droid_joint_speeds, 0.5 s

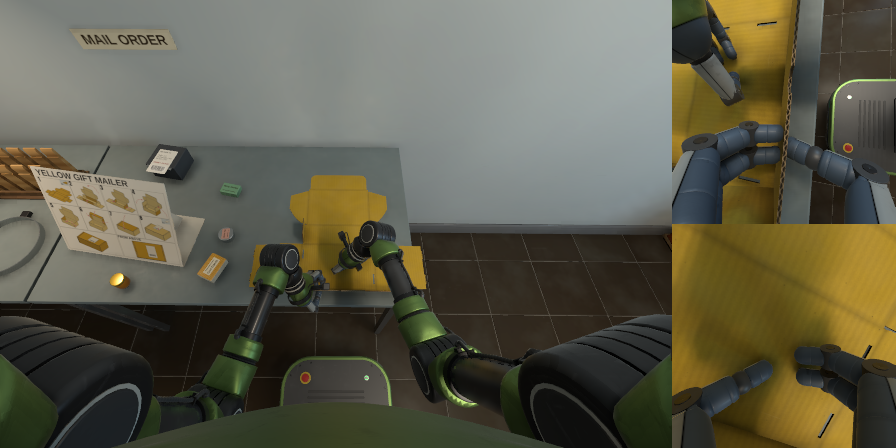R joints -16 3 80 36 -85 69, 471 -49 6, 20 1 -98, 49 -87 9, 20, tips 0 -19 129, 12 18 131, -12 18 131. L joints -16 -10 100 26 -109 8, 366 45 48, 24 -41 -88, -96 0 -27, 0, tips 0 7 126, 12 -8 128, -12 -9 129. Torso joints 716. Base. Head 0 60. Camera 96 -1 925, 50 0 -87, 0 -100 0

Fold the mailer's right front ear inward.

[0.00, 0.00, 0.00, 0.00, 0.00, 0.00, 0.73, 0.000, 0.000, 0.000, 0.000, 0.000, 0.000, 0.000, 0.000, 0.000, 0.01, 0.05, -0.04, 0.00, -0.01, -0.01, 1.00, 0.000, -0.003, 0.000, 0.000, 0.006, -0.003, 0.000, 0.006, -0.003, 0.000, 0.000, 0.000, 0.000, 0.00, 0.00]
